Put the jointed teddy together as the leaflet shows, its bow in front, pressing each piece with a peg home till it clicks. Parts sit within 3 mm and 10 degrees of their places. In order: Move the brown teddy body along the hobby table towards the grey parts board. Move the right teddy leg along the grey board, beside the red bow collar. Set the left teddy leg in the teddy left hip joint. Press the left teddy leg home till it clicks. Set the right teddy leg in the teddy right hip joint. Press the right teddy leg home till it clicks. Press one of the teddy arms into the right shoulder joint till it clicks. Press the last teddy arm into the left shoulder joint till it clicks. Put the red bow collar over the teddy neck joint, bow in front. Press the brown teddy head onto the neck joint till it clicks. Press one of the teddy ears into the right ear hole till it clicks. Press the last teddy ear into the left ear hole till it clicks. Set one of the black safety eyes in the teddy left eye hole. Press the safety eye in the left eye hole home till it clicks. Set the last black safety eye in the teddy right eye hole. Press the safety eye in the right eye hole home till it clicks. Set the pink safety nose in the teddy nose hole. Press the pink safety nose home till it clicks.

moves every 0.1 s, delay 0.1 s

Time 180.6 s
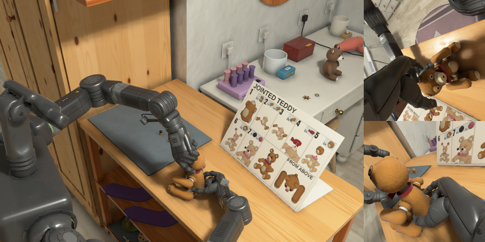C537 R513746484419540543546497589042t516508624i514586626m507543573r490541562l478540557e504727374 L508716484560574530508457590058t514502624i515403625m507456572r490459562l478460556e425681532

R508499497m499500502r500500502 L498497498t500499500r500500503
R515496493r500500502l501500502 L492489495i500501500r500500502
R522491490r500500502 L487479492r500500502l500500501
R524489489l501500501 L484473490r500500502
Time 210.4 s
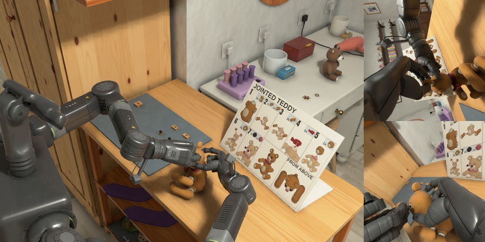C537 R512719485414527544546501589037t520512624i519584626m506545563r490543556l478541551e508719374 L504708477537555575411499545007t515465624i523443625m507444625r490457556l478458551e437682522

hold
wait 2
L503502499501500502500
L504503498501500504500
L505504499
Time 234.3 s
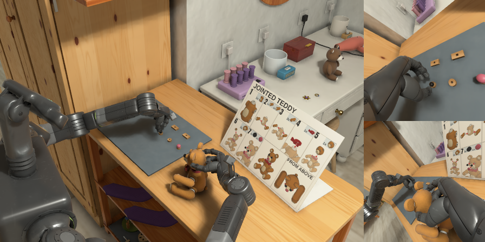C537 R511719484414527544546501589034t515519623i514591624m506545563r490543556l478541551e508719372 L476743561490599511455505411022t515472624i523435625m506434625r490460566l478461560e398721535

L501509500
L500516501499499500500
L500519502
L501514502e483501504
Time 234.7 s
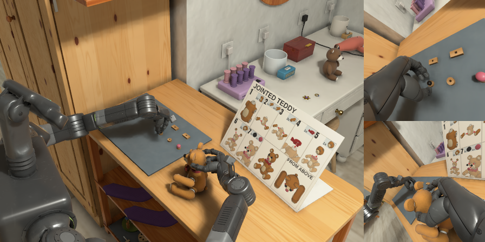C537 R511719484414527544546501589034t515519623i514591624m506545563r490543556l478541551e508719372 L475747561490599510456505410022t515472624i523435625m506434625r490460566l478461560e397723534

L501509500
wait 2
L502502500
hold
Lt500495500i500504500m500505500
hold
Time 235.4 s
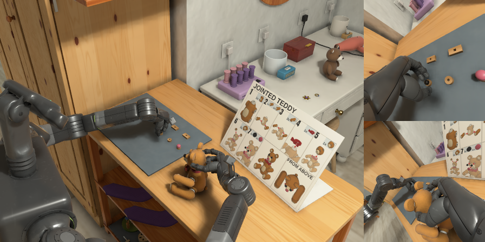C537 R511719484414527544546501589034t515519623i514591624m506545563r490543556l478541551e509719372 L475749561490599510456505410022t515472624i523435625m506434625r490460566l478461560e396723535

Lt500495500i500504500m500505500
Lt500495500i500505500m500505500
Lt500496500m500505500
Lt500496500i500505500
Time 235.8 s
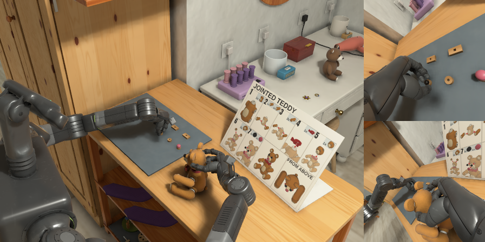C537 R511719484414527544546501589034t515519623i514591624m506545563r490543556l478541551e509719372 L475749561490599510456505410010t515466625i524440625m506441625r490460566l478461560e396723535

Lt501493498i500502499m500502499r500500499l501500499
Lt501490497i499504499m500505498r500500498l501499498
L502496500499500499500t501489496i499505498m499506497r500500497
L502485500498499498500t501489496i499506498m499507497l500500498
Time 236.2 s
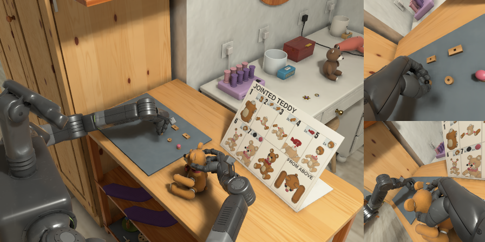C537 R511719484414527544546501589034t515519623i514591624m506545563r490543556l478541551e509719372 L475749561490599510456505410006t515463624i524442625m507442626r490460565l479461558e396723535

L502476497495498494500t500489497m499508497r500499498l500500498
L503474492491497490500t500488496i499506498r500500497l500500498
L504476486488496487500t501487496i499507498m500508497l500500498
L506479480487495486500t501485495m500508496r500500497l500499498
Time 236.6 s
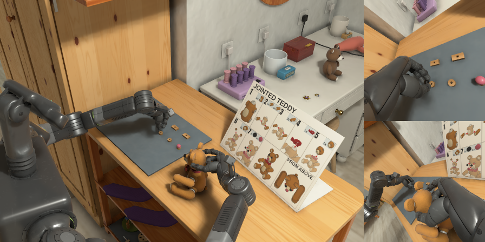C537 R511719484414527544546501589034t515519623i514591624m506545563r490543556l478541551e509719372 L476740559500600501459501409004t515463624i524443625m506444626r490460562l479461556e396721536

L507483475487495486500l500499498
L508487473487495485500t501484494i498507497r500499498l501499498
L508490471486495485500t501487496i498506498m500507497r500499498l500499498
L507491471486495485500t500489496i498505498m500506497r500499498l500499498
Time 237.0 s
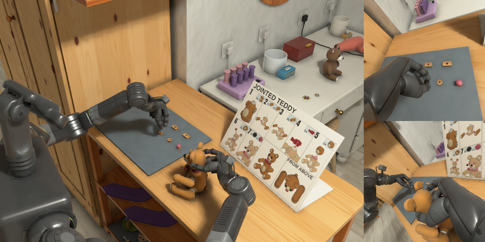C537 R511719484414527544546501589034t515519623i514591624m506545563r490543556l478541551e509719372 L479732548521596484465493407004t515462624i524444625m506444625r490459559l479459553e395725534

L507492470486496486500t500490496
L507493469486496486500t500491497i499504499m499505498r499499498l500499498
L507494470487495486500e484517491
L507494469487495485500t501488496i499505498m499506497e483518490
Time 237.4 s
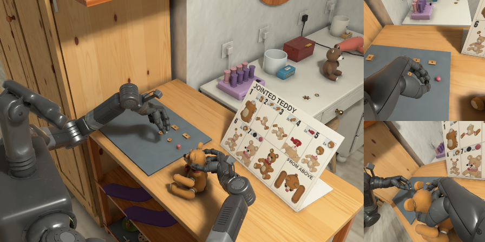C537 R511719484414527544546501589034t515519623i514591624m506545563r490543556l478541551e509719372 L482728535541586469468482407005t515463624i523443625m506444625r490458557l478458551e394732530

L507494469486495485500i499506498m500507497r500499499
L507495469486495485500t500488496
L508495469487495485500
Rt502538486 L508495469487496485500
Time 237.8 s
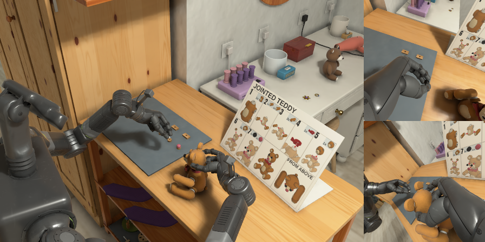C537 R511719484414527544546500589034t515519623i514591624m506545563r490543556l478541551e508719372 L484725523561568458470471409004t515463624i524443625m506444625r490457556l478458551e393740523

L509494469486496486500
L510494470486495486500
L513495470486495485500t500489497i499505498m500506497
L515496470487495485500t500490497
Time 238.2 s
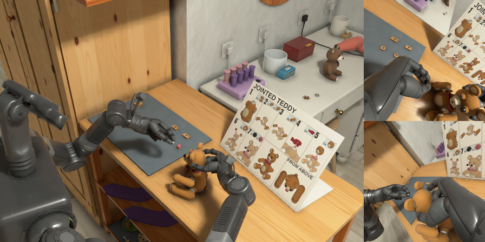C537 R511719484414527544546501589034t514519623i514591624m506545563r490543556l478541551e508719372 L488721510575545452469461414004t515463624i524443625m506444626r490457556l478458551e394749512

L517496473487496486500i499504498
L520497476488496486500t500490497m499505498
L521499480490496488500t500491497i499503499
L521501485492497492500
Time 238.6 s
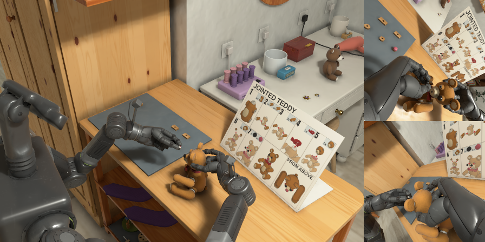C537 R511719484414527544546501589034t514519623i514591624m506545563r490543556l478541551e508719372 L495718499585521451465453419005t515463624i524443625m506444625r490457556l478458551e397756499

L516502491495498496500t501490497i499504499m500506497
L509502496498499498500
Li499505498
hold
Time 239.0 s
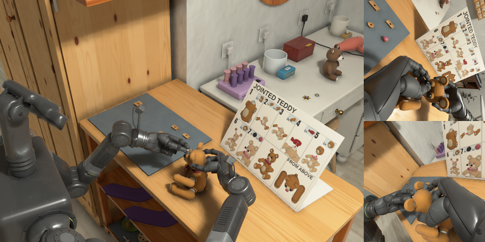C537 R511719484414527544546501589034t514519623i514591624m506545563r490543556l478541551e509719372 L500717496587513452464451421005t515463624i524443625m506444625r490457556l478458551e399758495

L502502499
hold
L504501498500500501500t500489496
L505501498
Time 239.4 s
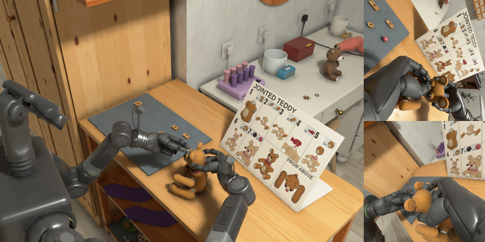C537 R511719484414527544546501589034t514519623i514591624m506545563r490543556l478541551e509719372 L500717496587513452464451421005t515463624i523443625m506444625r490457556l478458551e399758495

L505501497501500501500t500488496
L505501498i499505498m500507497
L505501498t501487495i499506498m500507496
L505502498t501486495
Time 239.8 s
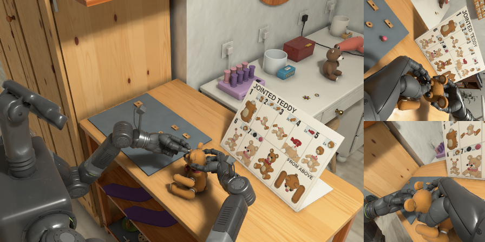C537 R511719484414527544546501589034t514519623i514591624m506545563r490543556l478541551e509719372 L501717495587514452464451420004t515463624i524443625m506444625r490457556l478458551e401757494

L505502498
L505501498t500486495i498507498m499508496
L505502498t501484494m499509496
Li498508497
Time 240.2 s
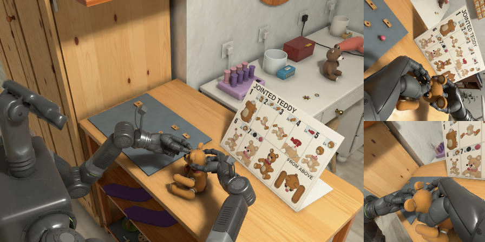C537 R511719484414527544546501589034t514519623i514591624m506545563r490543556l478541551e509719372 L502717495587514452464451420004t515462624i524443625m506444625r490457556l478458551e402757494

L502502499
Lt501485495
Li499507497m500508496
Lt500492498i499503499m500504498
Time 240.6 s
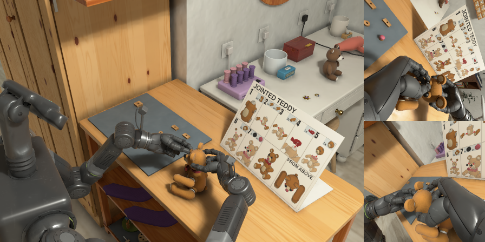C537 R511719484414527544546501589034t514519623i514591624m506545563r490543556l478541551e509719372 L502717495587514452464451420004t515462624i524444625m506444625r490457556l478458551e402757494

Lt500500499i499500500m499500500
Lt500501500i500499500m500499500
Lt500501500i500498500m500499500
Lt500502500i500498500m500498500
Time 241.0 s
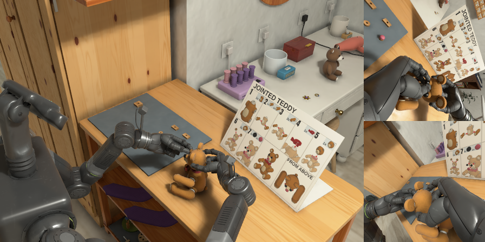C537 R511719484414527544546501589034t514519623i514591624m506545563r490543556l478541551e509719372 L502717494587514452464451420007t515464624i524442625m506442625r490457556l478458551e402757494

Lt500502500i500497500m500497500
Lt500503500i500496500m500496500
hold
Lt500502500i500499500r500501502l500501502
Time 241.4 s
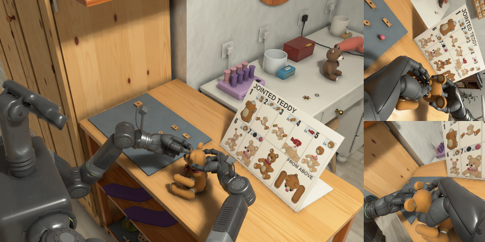C537 R511719484414527544546501589034t514519623i514591624m506545563r490543556l478541551e509719372 L502717494587514452464451420013t515467624i524438625m506439625r490457556l478458551e402757494

Lm500499500r500501503l500501503
L500502501498499498500t500501500r500502507l501502506
L497503503496499493500t500501500r500500505l501501503e476508497
L495504503495498491500i500499500r500501503l501503504
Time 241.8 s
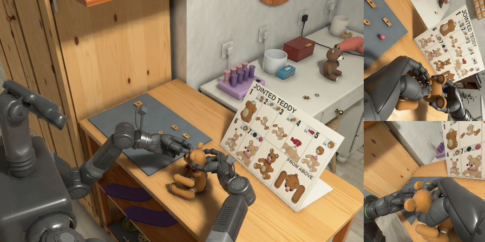C537 R511719484414527544546501589034t514519623i514591624m506545563r490543556l478541551e509719372 L502717495587510453463450421016t515468624i524438625m506438625r490459562l478460556e400758493

L495503503496498491500r500500502l501502503e469508498
L498502502497499493500r500500502e474504502
Lr500500502
L502503500499500499500r500500502l500499501
